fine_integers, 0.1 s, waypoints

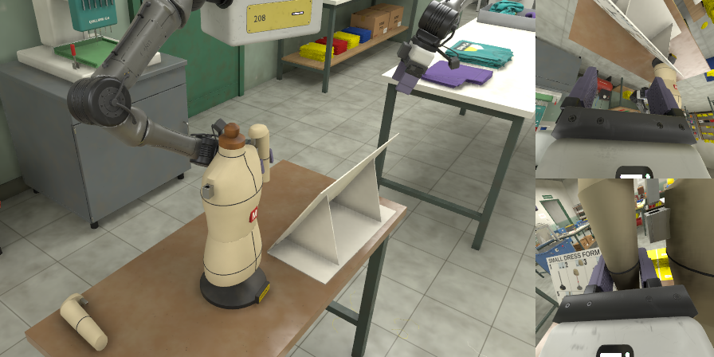R 307 -189 295, 87 47 14, 48 -87 -11, 39. L 356 212 439, -21 -27 -94, 76 -65 2, 78. Base. Camera 1152 -762 877, -70 49 -53, 56 83 3
30745,-18895,29541,-17738,-3366,-19916,3874,35610,21155,43945,26794,12179,-4556,7790,0,0,0

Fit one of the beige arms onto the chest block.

30958,-18947,29228,-17662,-3328,-20092,2739,35616,21158,43954,26733,12284,-4519,7790,4,-27,4
